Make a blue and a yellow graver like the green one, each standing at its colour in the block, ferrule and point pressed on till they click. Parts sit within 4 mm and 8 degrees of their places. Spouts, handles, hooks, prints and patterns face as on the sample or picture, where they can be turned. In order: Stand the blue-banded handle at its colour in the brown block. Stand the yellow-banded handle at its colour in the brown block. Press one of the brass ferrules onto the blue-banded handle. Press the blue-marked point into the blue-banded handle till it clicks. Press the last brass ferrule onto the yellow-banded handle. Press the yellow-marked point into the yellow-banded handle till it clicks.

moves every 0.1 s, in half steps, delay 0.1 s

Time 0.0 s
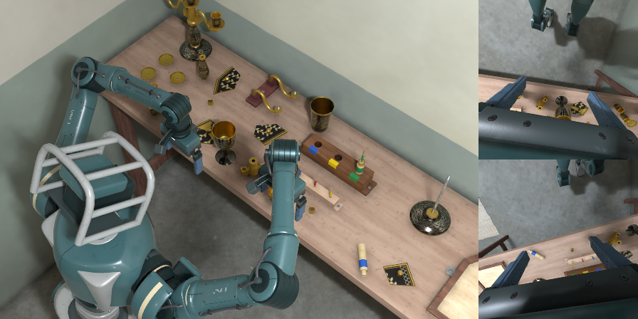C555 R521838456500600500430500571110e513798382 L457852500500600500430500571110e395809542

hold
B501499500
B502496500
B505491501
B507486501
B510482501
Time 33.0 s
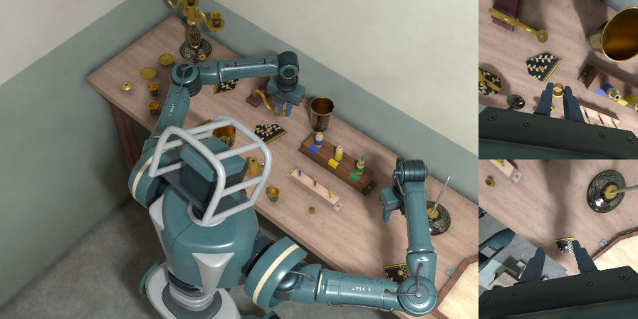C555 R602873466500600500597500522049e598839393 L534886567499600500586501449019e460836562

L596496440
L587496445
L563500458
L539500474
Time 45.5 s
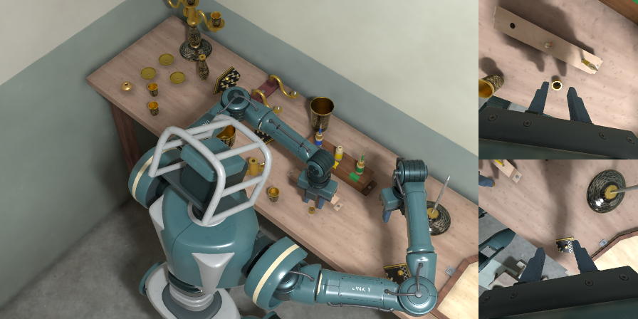C555 R602873466500600500597500522049e598840393 L551910498499600500586501449034e493844544

L496536499
L499530501
L500522500
hold
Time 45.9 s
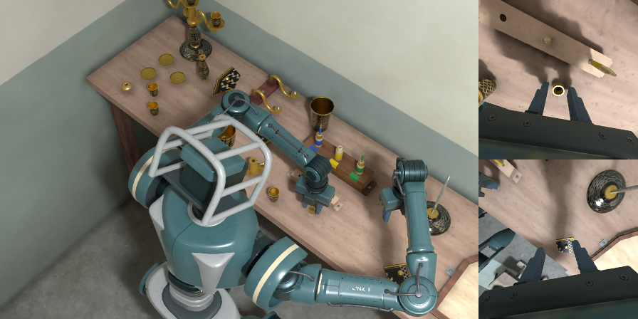C555 R602873466500600500597500522049e598840393 L550917497500600500586500449034e493847544

hold
L500500500
L500500500500500500466
hold
hold
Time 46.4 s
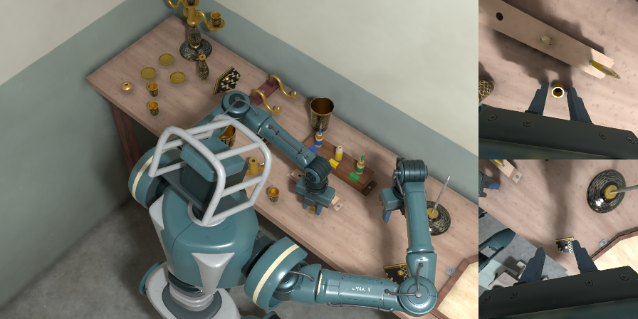C555 R602873466500600500597500522049e598840393 L551917497500600500586500449030e493848544

hold
hold
hold
L500492500
L501480501
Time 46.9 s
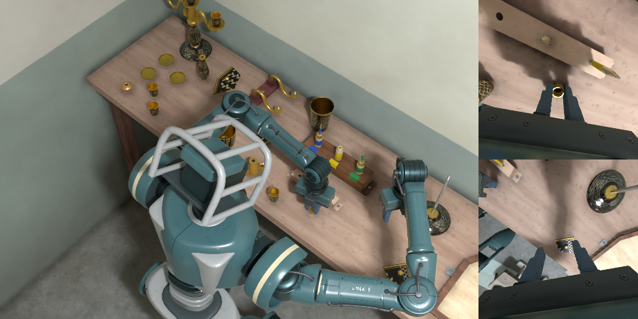C555 R602873466500600500597500522049e598840393 L551917497500600500586500449019e493848544

L504456510
L512430523e493460504
L520414537e490452504
L530410552
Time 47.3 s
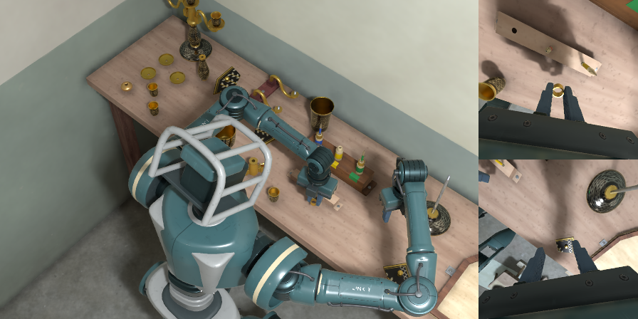C555 R602873466500600500597500522049e598839393 L552906500500600500586500449019e492844545

L536418566
L542430577
L548446586
L550458591e517488483
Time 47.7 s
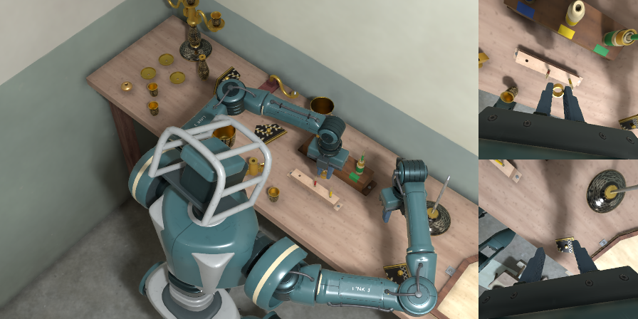C555 R602873466500600500597500522049e598840393 L560890515500600499586500449019e491836544

L552470593e525488474
L550482589
L542492575
L529498551
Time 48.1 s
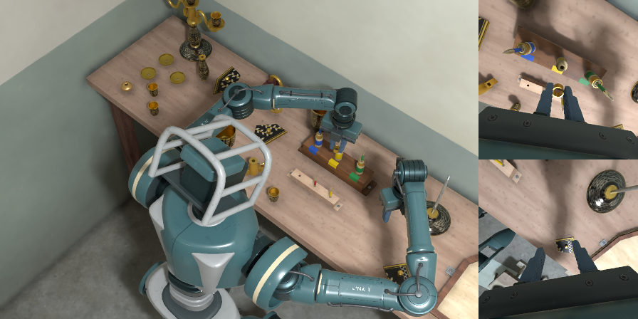C555 R602873466500600500597500522049e598840393 L571885533500600499586500449019e495835539

L517502528
L507502510
hold
hold
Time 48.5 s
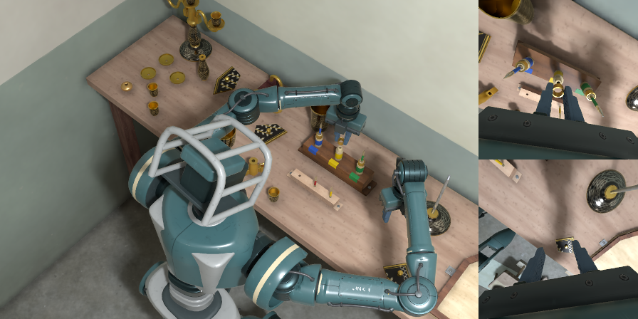C555 R602873466500600500597500522049e598840393 L574885539500600500586500449019e499836535

L500504500
L500510500
L500520500
L500526500
L500528500
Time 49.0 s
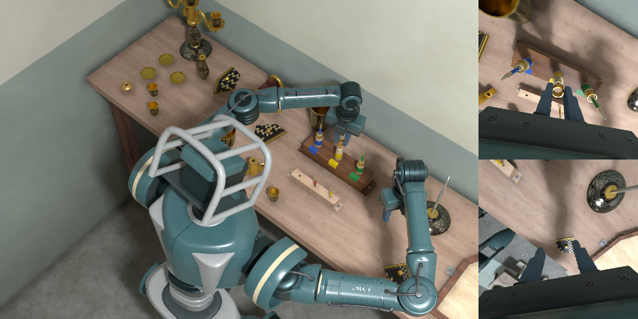C555 R602873466500600500597500522049e598840393 L574887539500600500586500449019e499837536

L500526500
L500528500
L500530500
L500530500
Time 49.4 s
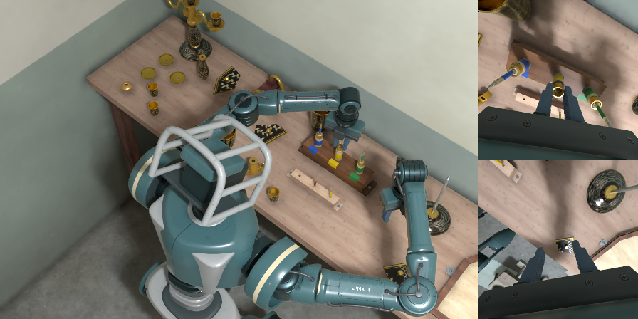C555 R602873466500600500597500522049e598840393 L574892539500600500586500449019e499840536

L500532500
L500538500
L500542500
hold
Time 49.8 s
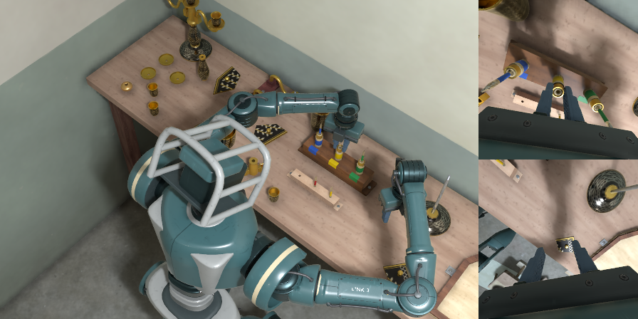C555 R601873465500600500597500522049e598839393 L574894538501600501586499450019e499841537

hold
L500522500
L500506500499502504510e501494496
L500502500499502501509
L500496500500500500500
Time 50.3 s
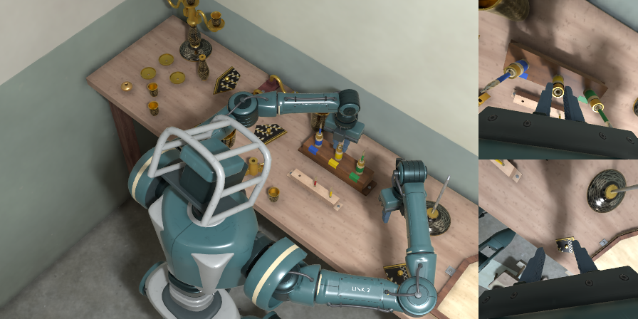C555 R602873465500600500597500522049e598840393 L574894538500600500586500449024e499841536

hold
L500496500
L501492501
L500484500
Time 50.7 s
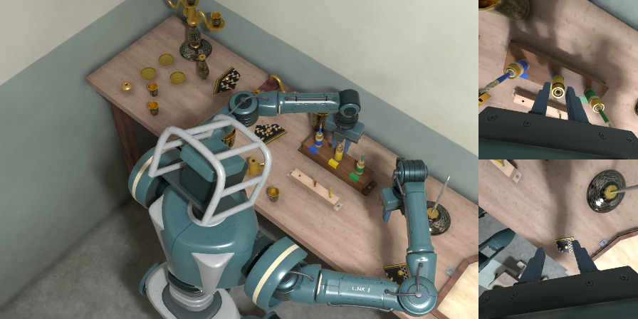C555 R602873466500600500597500522049e598839393 L574894538500600500586500449028e499840536

L500480497
L501480499
L500488500
hold
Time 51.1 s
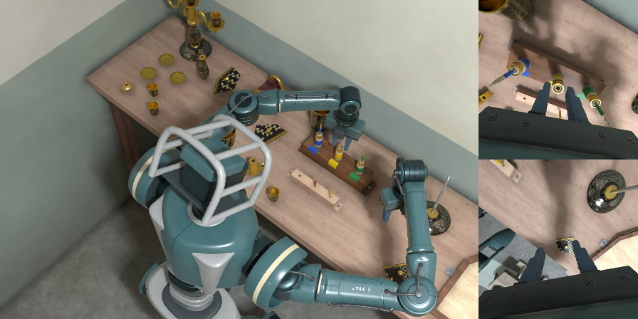C555 R602873466500600500597500522049e598839393 L574890538500600500586500449028e499838536

hold
L500500500499500501472
hold
hold
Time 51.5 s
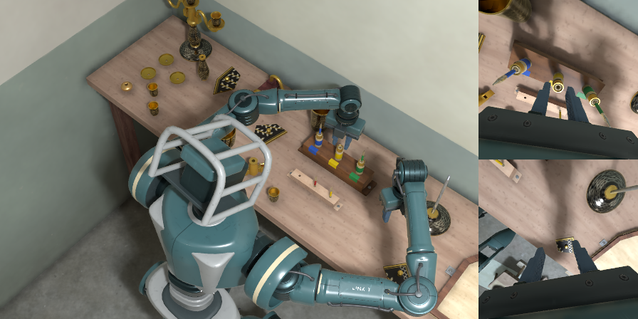C555 R602873466500600500597500522049e598839393 L574889538500600500586500449027e499838536

L500502500
hold
hold
hold
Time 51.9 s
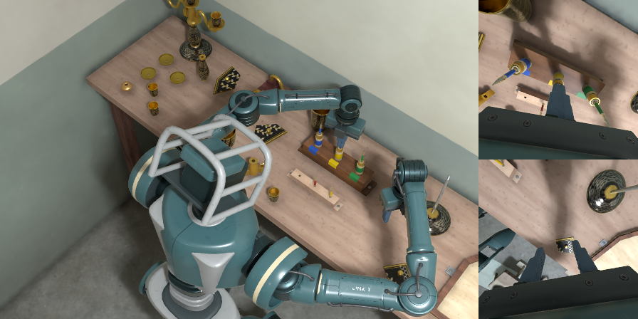C555 R602873466500600500597500522049e598839393 L574890538499600499586500449000e499838536

L500504500
L500508500
L500516500
L500522500
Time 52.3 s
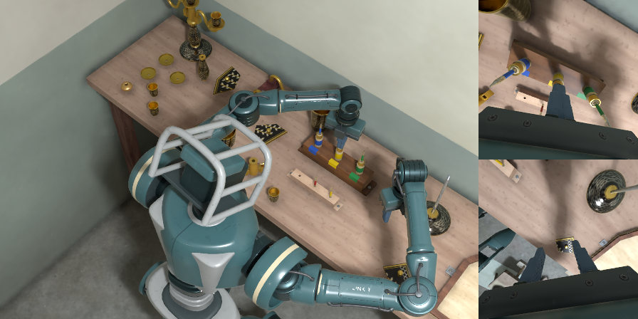C555 R602873466500600500597500522049e598839393 L574891538499600499586500449000e499839536

L500526500
L500534500
L500538500
L500542503
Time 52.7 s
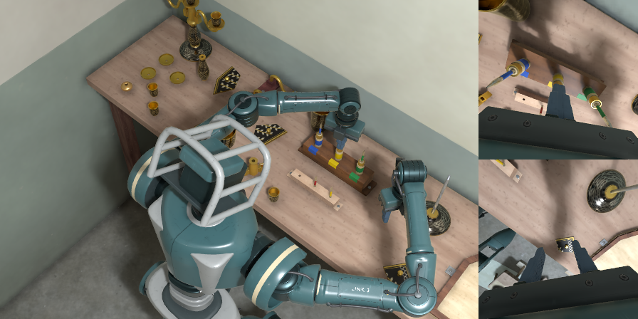C555 R601873465500600500597500522049e598839393 L574892538501600500586499449000e499840536

hold
L499542501500500503500
hold
hold
L500546503
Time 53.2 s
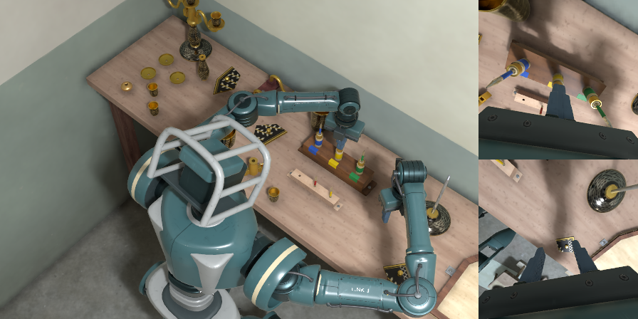C555 R601873465500600500597500522049e598839393 L574892538501600501586499449000e499840536

L500550503
L500552503
L500554500
L500556500
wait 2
L499530501
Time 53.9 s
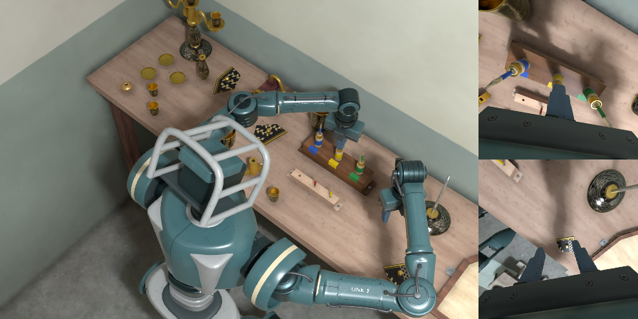C555 R601873465500600500597500522049e598839393 L574892538501600501586499449000e499840536

L500508500499500504532
L501502501
hold
hold
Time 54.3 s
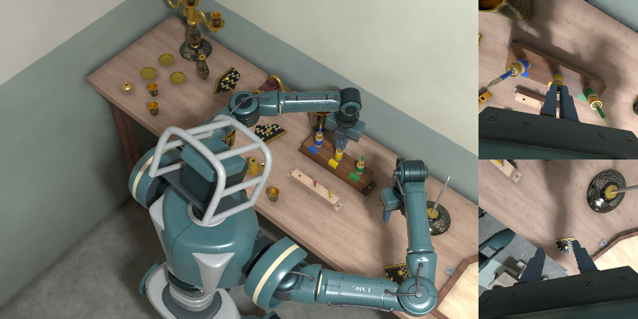C555 R602873466500600500597500522049e598840393 L575892538500600500586500449012e499840536

L500502500
hold
L500498500500500500488
L500486500
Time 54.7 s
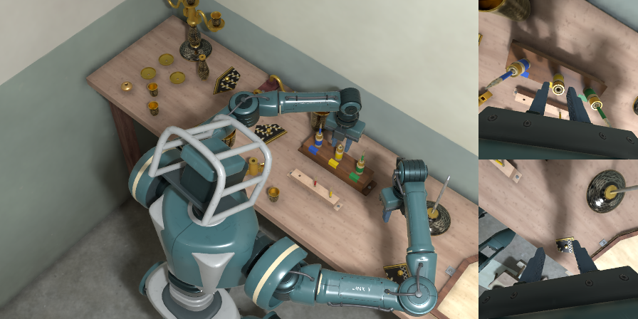C555 R602873466500600500597500522049e598839393 L574892538499600500586501449032e499840536

L499476493
L491472463e490476507
L484478431e485476513
L478496408e485486513
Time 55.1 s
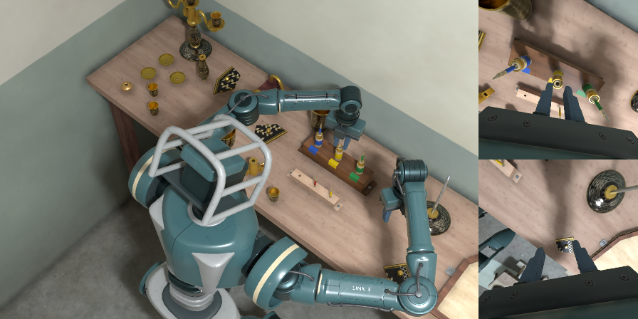C555 R602873466500600500597500522049e598839393 L574888535499600500586501449020e499837536

L476516398e493496507
L476530404
L479536415
L485534441
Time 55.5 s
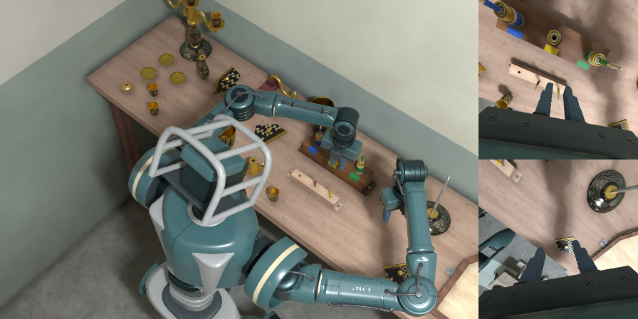C555 R602873466500600500597500522049e598839393 L569890516500600500586501449020e497836538

L490524465
L496512484
hold
hold
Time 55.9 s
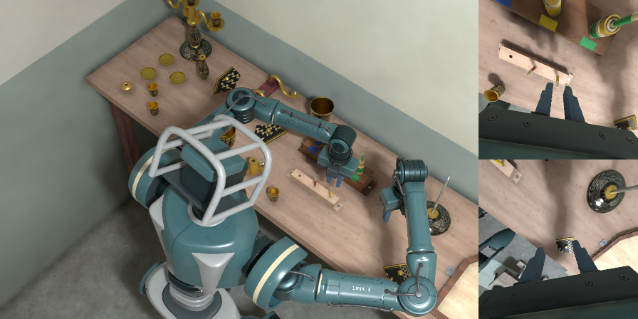C555 R602873466500600500597500522049e598839393 L566895507499600500586501449020e497838538

hold
hold
hold
L497508500499502499500
L496518499
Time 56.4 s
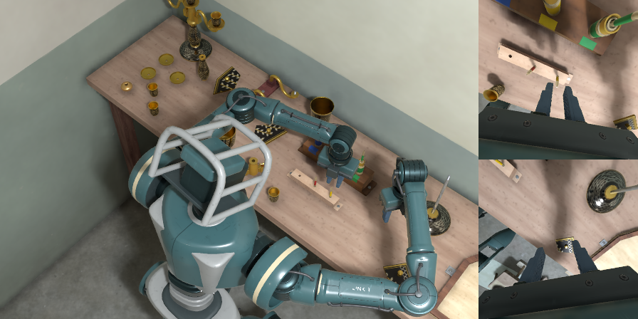C555 R602873466500600500597500522049e598839393 L566895507499600500586500449020e498838538

L496530499
L499538499
L499540499
L500538500
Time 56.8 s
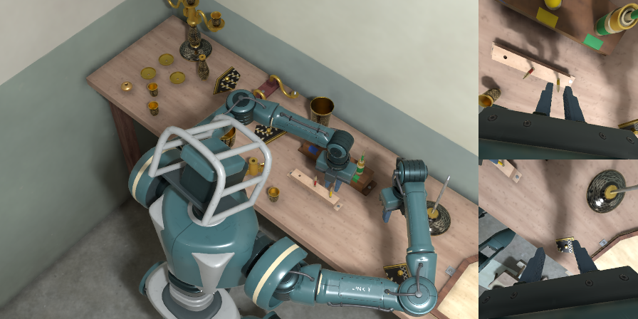C555 R602873466500600500597500522049e598839393 L565902506500600499586500448020e497841539

L500528500
L500518500e501502499
L501508499
hold
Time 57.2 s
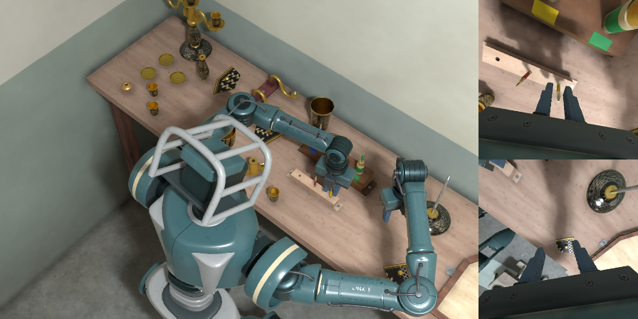C555 R602873466500600500597500522049e598840393 L565907506500600499586500448020e497844539

hold
L499500501500500500480
hold
hold
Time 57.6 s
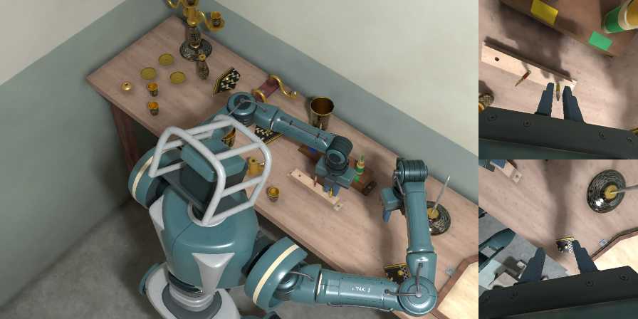C555 R602873466500600500597500522049e598840393 L565907506500600499586500448013e497844539

hold
hold
hold
L500498500
L500486500
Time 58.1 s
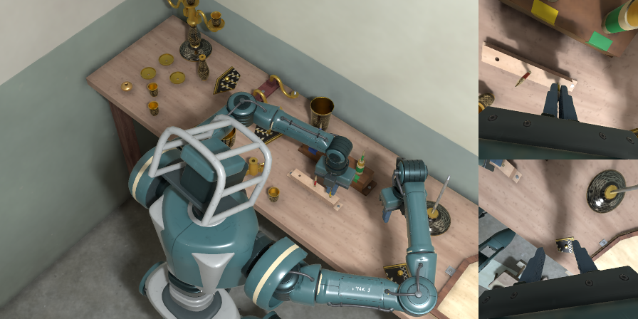C555 R602873466500600500597500522049e598840393 L565907506500600499586500448005e497844539

L501468501
L503440508
L506416517
L509406537
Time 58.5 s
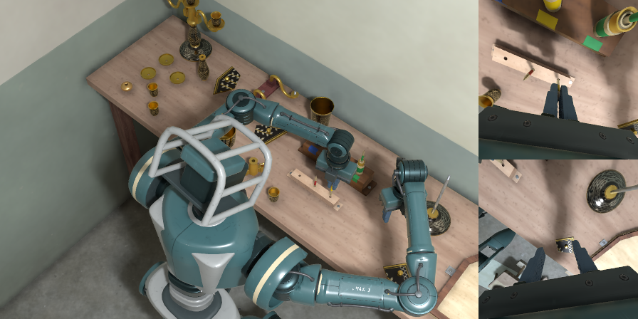C555 R602873466500600500597500522049e598840393 L566898508500600499586500448005e497841539

L513408555e491454497
L519422575
L525438589
L528462594
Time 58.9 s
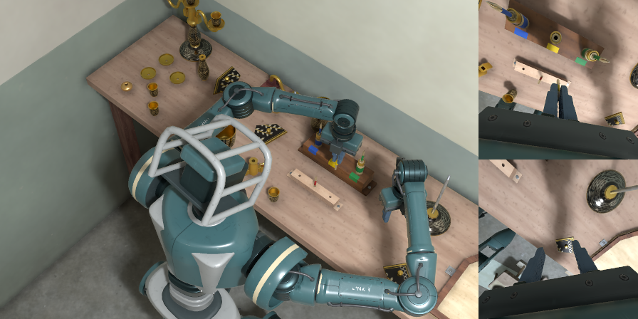C555 R602873466500600500597500522049e598839393 L569880520500600499586500448005e496832538

L526480590
L519496569
L512504545
L504504521
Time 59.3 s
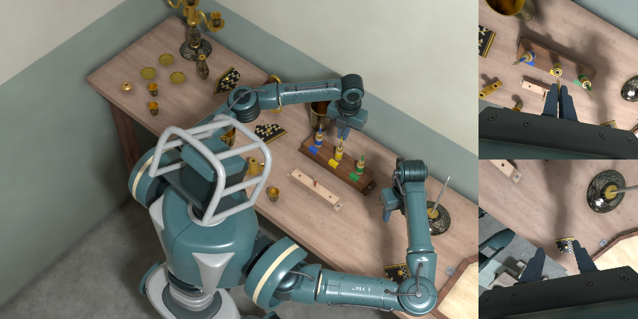C555 R602873466500600500597500522049e598840393 L574876537500600499586500448005e499832534

L501502507
hold
hold
L500504500
L500510500
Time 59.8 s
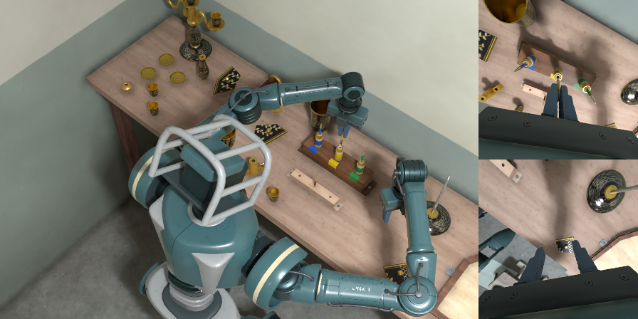C555 R602873466500600500597500522049e598840393 L575877539500600500586500448005e500833533

L500518500
L500524500
L500526500501500499500
L500528500
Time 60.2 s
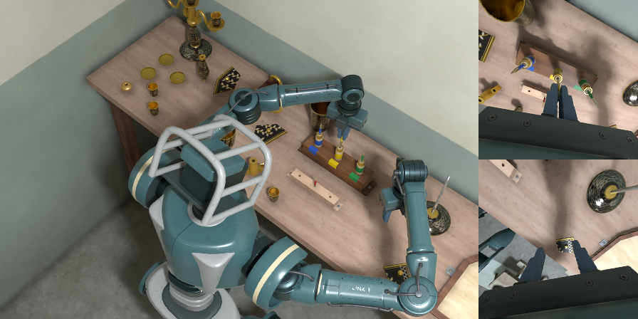C555 R602873466500600500597500522049e598840393 L575880538500600500586500448005e500834534

L500530500e496508507
L500532500
L500532500
L500536500
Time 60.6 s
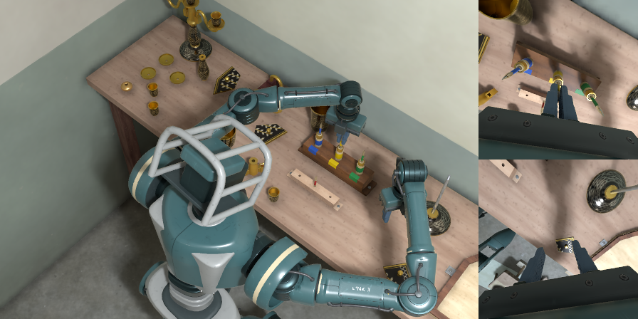C555 R602873466500600500597500522049e598840393 L574885539501600500586500448005e499836536

L501534501
L501538501
hold
L501540501
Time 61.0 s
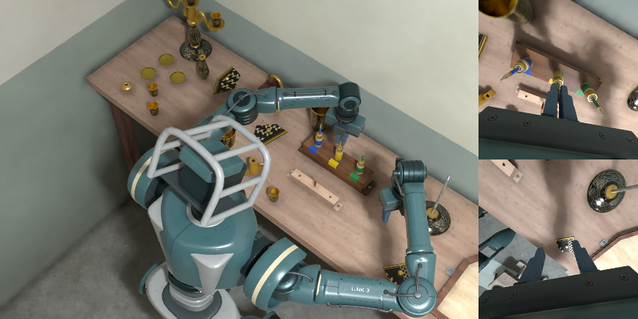C555 R601873465500600500597500522049e598839393 L574886538502600501586499449005e499837536

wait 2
L501520501
L503506500499500504513
L503502500
hold
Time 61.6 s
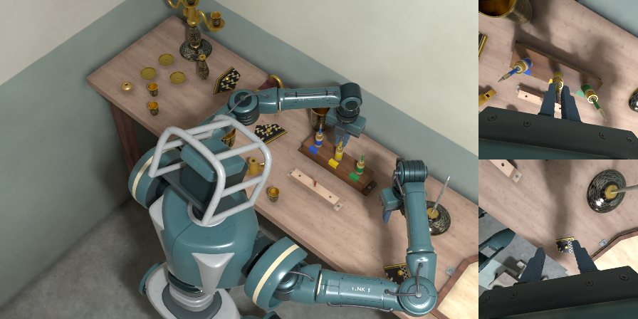C555 R602873466500600500597500522049e598840393 L575887539500600500586500449016e499837535

hold
L500494500
L500482500
L499464499500500500531
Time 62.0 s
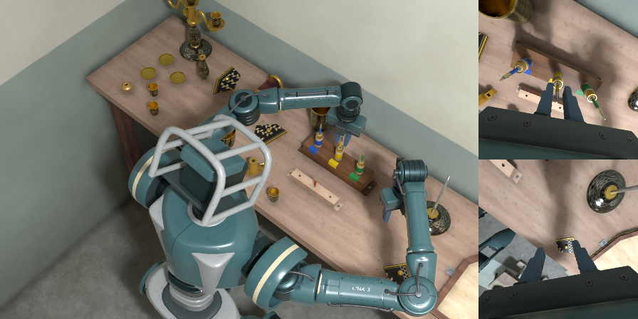C555 R602873466500600500597500522049e598840393 L575886539500600500586500449018e500837535

L496432499
L489406497
L467400493e469442512
L448416491
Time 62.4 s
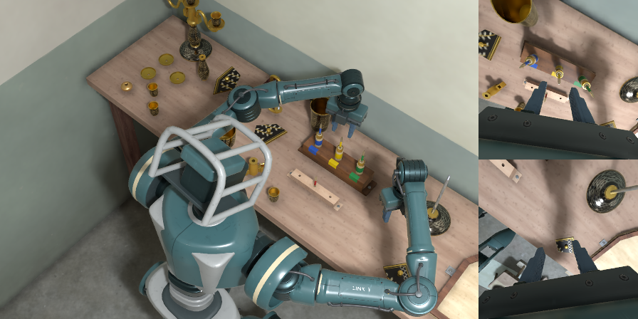C555 R602873466500600500597500522049e598840393 L573870538500600500586500448046e499831533

L445450491
L456484491500500500500
L477500495
L493502499
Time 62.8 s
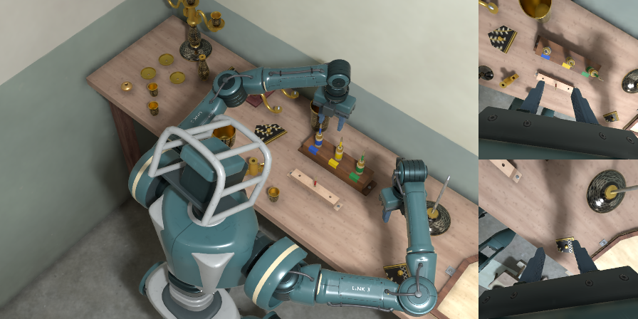C555 R602873466500600500597500522049e598840393 L563861536500600501586500448049e490823541

hold
L500502500
hold
hold
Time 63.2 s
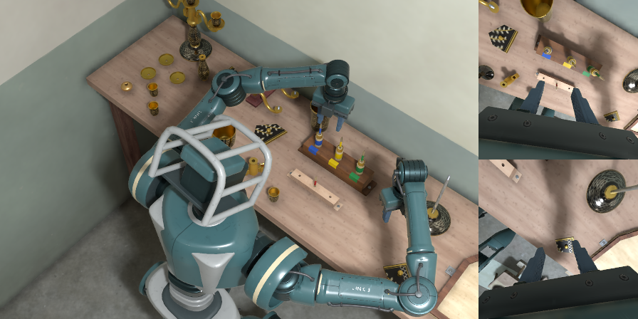C555 R602873466500600500597500522049e598840393 L562862536500600501586500449049e489823542

hold
hold
hold
hold
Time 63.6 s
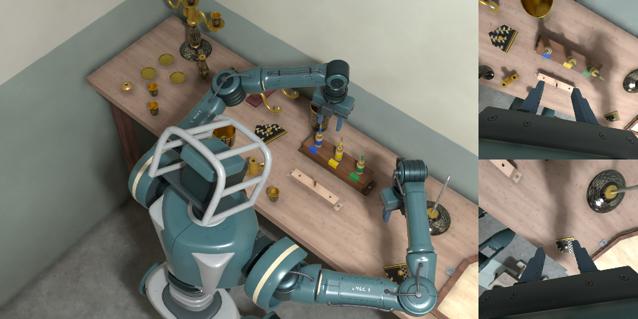C555 R602873466500600500597500522049e598840393 L562862536500600501586500449049e489823542

done
